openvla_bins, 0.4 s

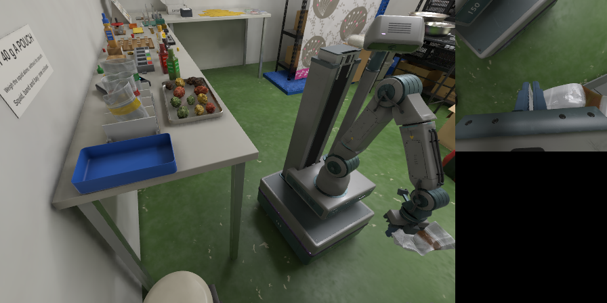R 625 314 792, -1 76 66, 99 8 -7, 6. Base. Camera 1236, 0 -75 -66

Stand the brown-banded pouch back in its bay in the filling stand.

128 128 128 128 128 128 15 96 127 135
